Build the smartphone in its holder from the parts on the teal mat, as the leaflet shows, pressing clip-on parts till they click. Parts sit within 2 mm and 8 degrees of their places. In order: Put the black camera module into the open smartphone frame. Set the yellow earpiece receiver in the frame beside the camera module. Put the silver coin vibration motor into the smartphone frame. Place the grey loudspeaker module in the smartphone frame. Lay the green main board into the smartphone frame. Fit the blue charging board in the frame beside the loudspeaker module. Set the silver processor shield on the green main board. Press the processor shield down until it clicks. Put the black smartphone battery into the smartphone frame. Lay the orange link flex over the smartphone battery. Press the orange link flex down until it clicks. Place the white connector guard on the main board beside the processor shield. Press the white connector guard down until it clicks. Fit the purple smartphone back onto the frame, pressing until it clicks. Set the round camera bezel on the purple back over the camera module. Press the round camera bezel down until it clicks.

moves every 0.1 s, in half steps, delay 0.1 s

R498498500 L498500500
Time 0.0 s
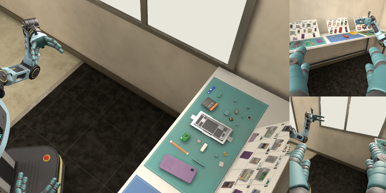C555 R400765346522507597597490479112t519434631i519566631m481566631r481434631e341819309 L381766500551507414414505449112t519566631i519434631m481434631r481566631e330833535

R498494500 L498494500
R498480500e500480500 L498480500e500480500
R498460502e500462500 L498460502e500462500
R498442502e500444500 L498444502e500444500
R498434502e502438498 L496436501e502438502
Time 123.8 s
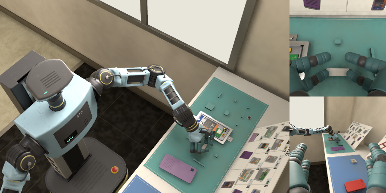C555 R424750305580507560561490421112t519434631i519566631m481566631r481434631e355804314 L564817399553574459439500421021t519518609i519481609m481477612r481523612e508798489

Lm500511495r500489495
L502498502m500512494r500488494
L502492502m500513494r500487494
L508480510m500514493r500486493
L516466521498500500500
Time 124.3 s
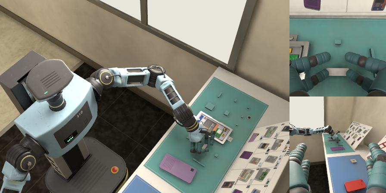C555 R424750305580507560561490421112t519434631i519566631m481566631r481434631e355804314 L565816399553574459439500421021t519518609i519481609m481477612r481523612e508797489

L531458540m500515491r500485491
L548458560m500516491
L560466572498500498500m500516490r500484490
L565476577496498497500m500517489r500483489
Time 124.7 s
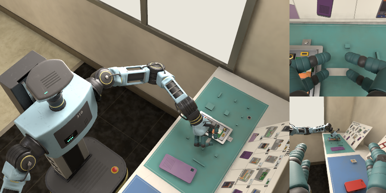C555 R424750305580507560561490421112t519434631i519566631m481566631r481434631e355804314 L571810406553574459439500421021t519518609i519481609m481477612r481523612e507794493

L560492570m500518488
L548506560r500482488
L533514543m500519487r500481487
L519516526m500520486r500481486
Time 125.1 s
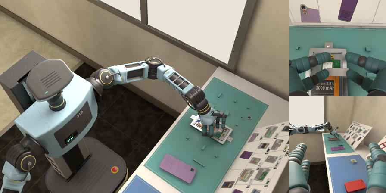C555 R424750305580507560561490421112t519434631i519566631m481566631r481434631e355804314 L580810416554573458439499421021t519518609i519481609m481477612r481523612e506791498

Lr500480485
L503506505m500521485
L500502502m500521484r500479484
Lm500522483r500479483
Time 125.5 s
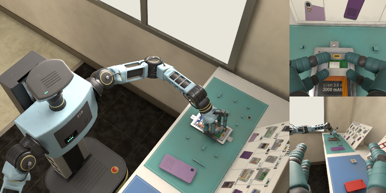C555 R424750305580507560561490421112t519434631i519566631m481566631r481434631e355804314 L581812418554573458439499420021t519518609i519481609m481477612r481523612e505792499

Lr500478482
Lm500523481
L498500502r500478481
L498504502m500524480r500477480
L496506501500502498500m500524479r500477479
L496508501r500476479
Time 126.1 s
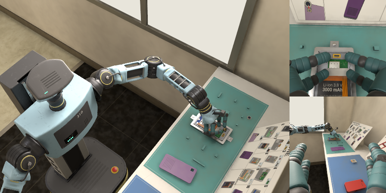C555 R424750305580507560561490421112t519434631i519566631m481566631r481434631e355804314 L581812418554573458439499420021t519518609i519481609m481477611r481523611e505792499

L496508501m500525478
L498506502
L498506502m500526478r500475479
Lr500475478
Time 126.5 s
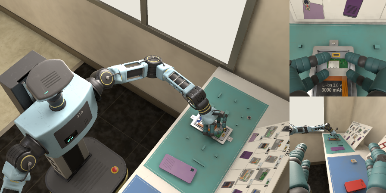C555 R424750305580507560561490421112t519434631i519566631m481566631r481434631e355804314 L581814418554572458439500421021t519518609i519481609m481477611r481523611e505792500

Lm500526477r500474478
Lm500527477
hold
Lr500473477
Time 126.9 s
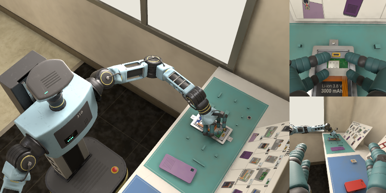C555 R424750305580507560561490421112t519434631i519566631m481566631r481434631e355804314 L581814418554573458439500421021t519518609i519481609m481477612r481523611e505792500

Lm500528476
Lt500510503i500490503m500522483r500478484
Li500490504m500521485r500479485
Lr500480485
Lt500503501m500520485r500480486
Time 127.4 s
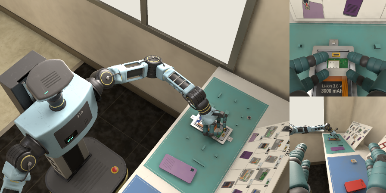C555 R424750305580507560561490421112t519434631i519566631m481566631r481434631e355804314 L581814418554573458439500421036t519526612i519474611m481477612r481523611e505792500

Lm500519486r500481487
Lr500482487
Lm500518487r500482488
Lm500517487r500483488
Lm500517488r500484489
Lm500516488r500485489
Lm500515489r500485490
Lm500514490r500486491
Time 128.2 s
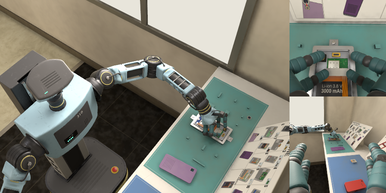C555 R424750305580507560561490421112t519434631i519566631m481566631r481434631e355804314 L581814418554573458439500421040t519528612i519472613m481477611r481523611e505792500

Lr500487491
Lm500513491r500488492
Lm500512492
Lm500511492r500489493
Lm500510493r500490493
Lm500510494r500491494
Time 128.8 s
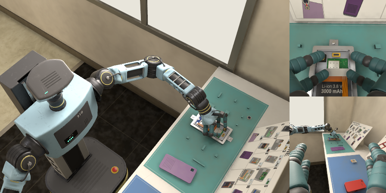C555 R424750305580507560561490421112t519434631i519566631m481566631r481434631e355804314 L581814418554573458439500421040t519528612i519472613m481477610r481523611e505792500

Lm500509495r500492495
Lm500508495
Lm500508496r500493496
Lm500507497r500494497
Lm500506497r500495497
Lm500505498r500496498
Lm500504498r500497498
Lm500503499r500498499
Lr500499499
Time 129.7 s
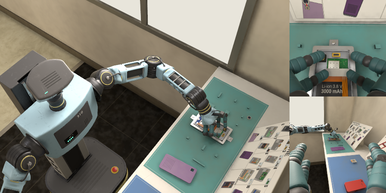C555 R424750305580507560561490421112t519434631i519566631m481566631r481434631e355804314 L581814418554573458439500421040t519528612i519472613m481476610r481523610e505792500

Lm500502500r500499500
Lm500501500r500501500
Lm500500501r500501501
Lm500499501r500502501
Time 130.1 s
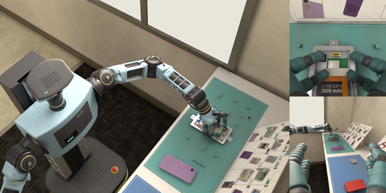C555 R424750305580507560561490421112t519434631i519566631m481566631r481434631e355804314 L581814418554573458439500421040t519528612i519472613m481477611r481524610e505792500

Lm500498501r500503502
Lm500496501r500504501
Lm500496501r500503501
hold
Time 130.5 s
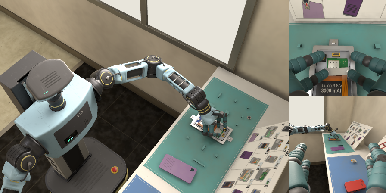C555 R424750305580507560561490421112t519434631i519566631m481566631r481434631e355804314 L581814418554573458439500421040t519528612i519472613m481474612r481527612e505792500

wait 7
L500496502
L500492502
L500490502
L498490502
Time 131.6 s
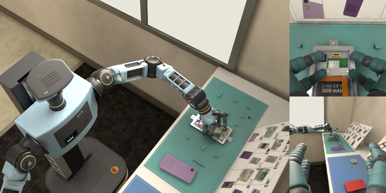C555 R424750305580507560561490421112t519434631i519566631m481566631r481434631e355804314 L581813418554573458439500421040t519528612i519472613m481472612r481528612e505792500

L498492502
hold
hold
hold
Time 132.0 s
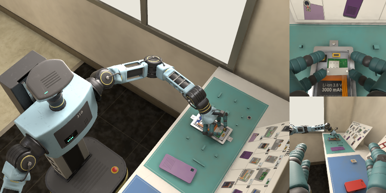C555 R424750305580507560561490421112t519434631i519566631m481566631r481434631e355804314 L581812418554573458439500421040t519528612i519472613m481472612r481528612e505792500

hold
Lt500497497i500503497m500502497r500498497
hold
L500500500m500502498r500497498
Lt500496499i500503498m500504499r500496499
Lt500495500i500504499m500504499r500496499
Li500504499r500496499
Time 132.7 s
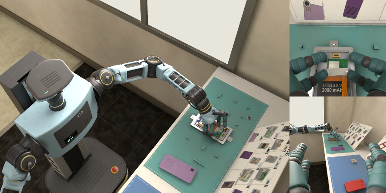C555 R424750305580507560561490421112t519434631i519566631m481566631r481434631e355804314 L581812418554573458439500421031t519523609i519476609m481476610r481523610e505792499

Lt500495500i500505500m500506500r500494500
Lt500495500i500505500m500505500r500495500
Lt500495500i500505500m500505500r500495500
Lt500495500i500505500m500505500r500495500
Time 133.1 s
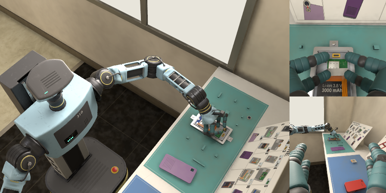C555 R424750305580507560561490421112t519434631i519566631m481566631r481434631e355804314 L581812418554573458439500421020t519517609i519481609m481482609r481518609e505792499

Lt500495500i500505500m500505500r500495500
Lt500495500i500505500m500505500r500495500
Lt500495500i500505500m500505500r500495500
Lt500495500i500505500m500505500r500495500
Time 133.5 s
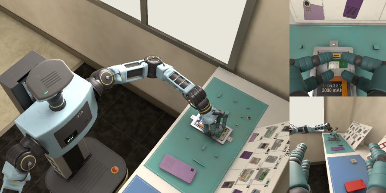C555 R424750305580507560561490421112t519434631i519566631m481566631r481434631e355804314 L581812418554573458439500421008t519511609i519487609m481487609r481513609e505792499

Lt500495500i500505500m500505500r500495500
Lt500495500i500505500m500505500r500495500
Li500505500m500505500r500495500
Li500505500m500505500r500496500
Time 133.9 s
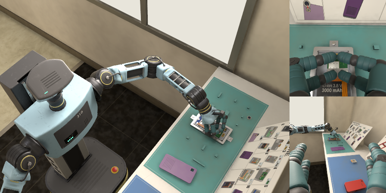C555 R424750305580507560561490421112t519434631i519566631m481566631r481434631e355804314 L581812418554573458439500421000t519506610i519492609m481492609r481507609e505792499

Lt500498499i500502499m500502499r500498499
Lt500497498i500503498m500503498r500497498
hold
hold
L500500502
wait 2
L500500500i500502498
Lt500499499
Lm500502498
Li500502498r500498498
